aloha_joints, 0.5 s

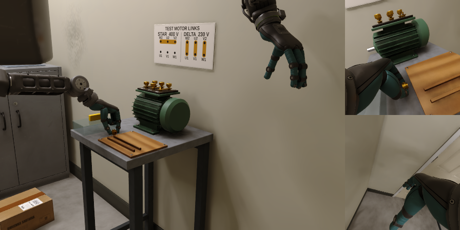R joints 106 -6 -127 50 -76 100 -40, 629 -67 277, 3 3 -100, -7 -100 -3, 96, tips 15 -12 123, 21 106 124, 4 106 125, -13 107 122. L joints -39 30 30 108 63 -45 -3, 340 488 10, 10 -32 -94, -96 -27 -1, 9, tips 15 -29 125, 15 -62 127, 6 -44 74, -10 -40 66. Torso joints 358. Base. Camera 31 -580 370, 46 85 -26, 88 -47 2
[-0.684, 0.529, 0.527, 1.878, 1.107, -0.793, -0.058, 0.09, 0.015, -0.029, 0.125, 0.015, -0.062, 0.127, 0.006, -0.044, 0.074, -0.010, -0.040, 0.066, 1.849, -0.103, -2.213, 0.865, -1.322, 1.743, -0.690, 1.00, 0.015, -0.012, 0.123, 0.021, 0.106, 0.124, 0.004, 0.106, 0.125, -0.013, 0.107, 0.122, 0.358, 0.000, 0.000, 0.000]

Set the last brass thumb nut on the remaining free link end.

[-0.698, 0.535, 0.551, 1.907, 1.110, -0.814, -0.038, 0.00, 0.017, -0.047, 0.119, 0.018, -0.043, 0.119, 0.006, -0.044, 0.069, -0.010, -0.040, 0.061, 1.849, -0.102, -2.213, 0.866, -1.322, 1.743, -0.690, 1.00, 0.015, -0.012, 0.123, 0.021, 0.106, 0.124, 0.004, 0.106, 0.125, -0.013, 0.107, 0.122, 0.358, 0.000, 0.000, 0.000]
